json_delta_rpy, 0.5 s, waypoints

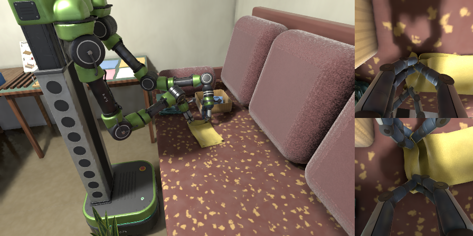R 511 12 735, 39 -8 -92, 6 -99 11, 0, tips 0 -3 145, 12 4 147, -12 8 145. L 606 16 732, -12 2 -99, 9 -99 -3, 0, tips 0 10 144, 12 -1 145, -12 -2 146. Base. Camera 322 -1043 1454, 9 83 -55, 99 -14 -5

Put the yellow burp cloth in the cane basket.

{"right": {"position": {"x": -0.2, "y": -5.3, "z": 26.9}, "rotation": {"roll": -0.1, "pitch": 0.0, "yaw": 0.0}, "thumb": {"thumb_x": 0.0, "thumb_y": 24.0, "thumb_z": -15.0}, "index": {"index_x": 0.0, "index_y": -22.1, "index_z": -12.5}, "middle": {"middle_x": 0.0, "middle_y": -18.2, "middle_z": -8.9}}, "left": {"position": {"x": -1.0, "y": -4.6, "z": 26.8}, "rotation": {"roll": 0.0, "pitch": -0.1, "yaw": 0.0}, "thumb": {"thumb_x": 0.0, "thumb_y": -24.0, "thumb_z": -13.7}, "index": {"index_x": 0.0, "index_y": 16.2, "index_z": -9.4}, "middle": {"middle_x": 0.0, "middle_y": 20.1, "middle_z": -11.9}}}
